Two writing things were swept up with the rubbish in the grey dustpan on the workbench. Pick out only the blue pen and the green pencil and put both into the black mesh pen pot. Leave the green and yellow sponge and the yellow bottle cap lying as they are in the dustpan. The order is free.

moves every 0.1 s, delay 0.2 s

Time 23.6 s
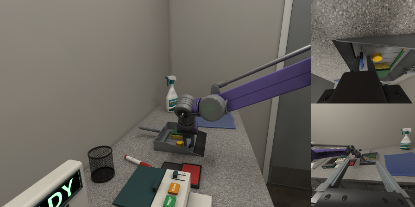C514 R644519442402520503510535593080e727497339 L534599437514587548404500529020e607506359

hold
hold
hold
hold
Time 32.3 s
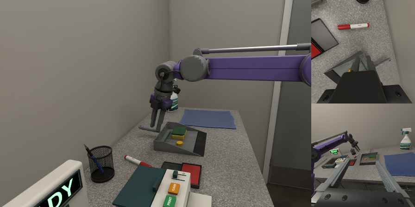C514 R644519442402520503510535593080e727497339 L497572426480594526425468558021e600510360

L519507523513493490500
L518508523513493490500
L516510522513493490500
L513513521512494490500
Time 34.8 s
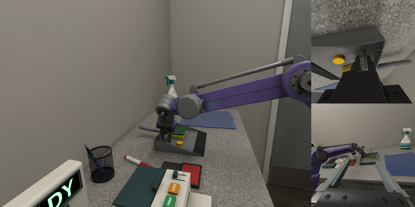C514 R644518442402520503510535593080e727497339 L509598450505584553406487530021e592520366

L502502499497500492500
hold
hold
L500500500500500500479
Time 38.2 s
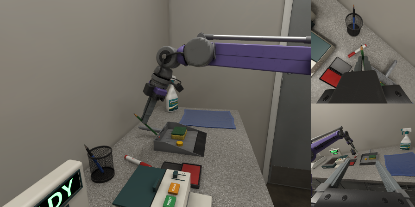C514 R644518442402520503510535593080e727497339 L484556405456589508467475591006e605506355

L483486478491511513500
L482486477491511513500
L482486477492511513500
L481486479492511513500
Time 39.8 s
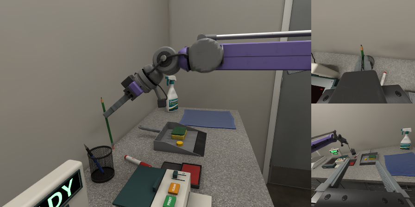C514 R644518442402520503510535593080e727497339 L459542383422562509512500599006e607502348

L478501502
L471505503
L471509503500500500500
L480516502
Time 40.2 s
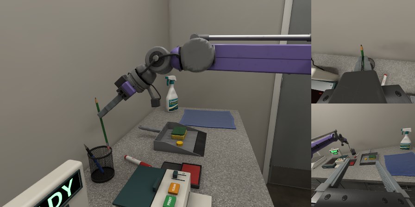C514 R644518442402520503510535593080e727497339 L451543384423563510513500599006e599508349

L491524501500500500500
L500533501
L504539500
L505539500
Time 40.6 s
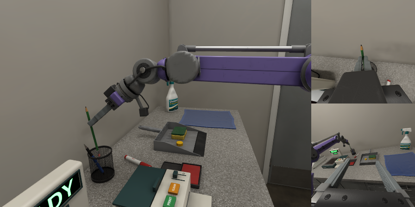C514 R644518442402520503510535593080e727497339 L446553385423563510513500599006e594511351

L504534500
L503525500
L502517499
L501509499
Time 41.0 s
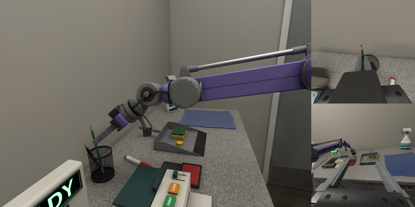C514 R644519442402520503510535593080e727497339 L447568385423563510513500599006e594511351

hold
hold
hold
L500500500500500500516
hold
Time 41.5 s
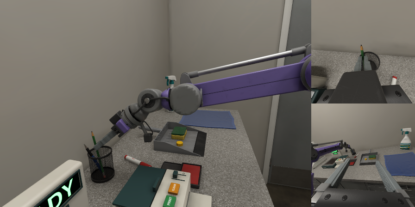C514 R644518442402520503510535593080e727497339 L448570385423563510513500599006e594511351

hold
hold
L506495500
L515487499
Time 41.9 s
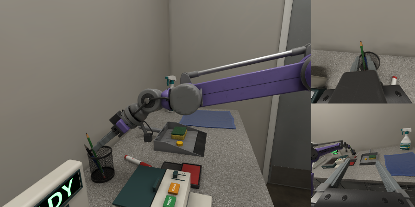C514 R644519442402520503510535593080e727497339 L448570385423563510513500599022e594512351

L524477498500500500517
L532467497
L534462496500500500524
L531460496
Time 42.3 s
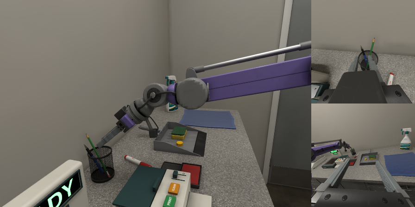C514 R644519442402520503510535593080e727497339 L455563384423563510513500599038e604504349

L524465497500500500517
L516473498
L508483499
L503493500
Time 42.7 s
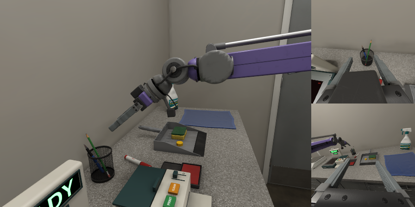C514 R644518442402520503510535593080e727497339 L468547382423563510513500599070e616498346

hold
hold
hold
hold
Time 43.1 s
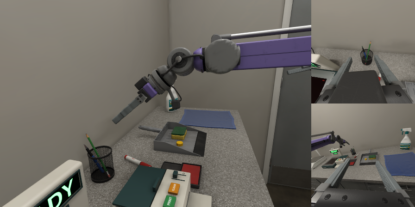C514 R644519442402520503510535593080e727497339 L469544382423563510513500599070e617498346

hold
hold
hold
hold
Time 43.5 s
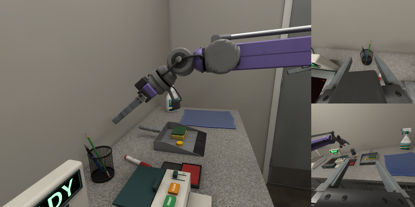C514 R644518442402520503510535593080e727497339 L469544382423563510513500599070e617498346

hold
hold
hold
hold
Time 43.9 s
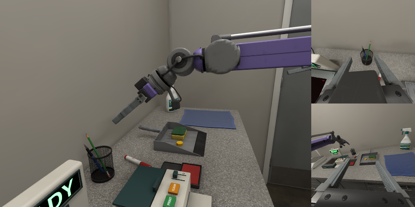C514 R644519442402520503510535593080e727497339 L469544382423563510513500599070e617498346

done
